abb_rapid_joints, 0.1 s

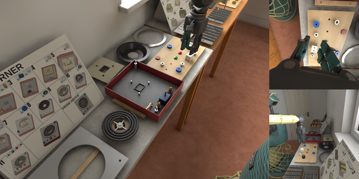R joints 154 66 33 124 -69 -82 -30, 565 -377 121, 0 1 -100, 97 -26 -1, 37. Torso joints 466. Camera 355 396 664, 37 -57 -74, -83 -56 1
MoveAbsJ [153.6,65.5,33.1,123.6,-68.9,-81.7,-30.5], vmax, fine, tool0;
g_MoveTo 37.0;
Set_torso [465.7];

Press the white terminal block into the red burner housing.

MoveAbsJ [153.2,69.0,32.6,122.9,-72.1,-83.5,-39.2], vmax, fine, tool0;
g_MoveTo 36.6;
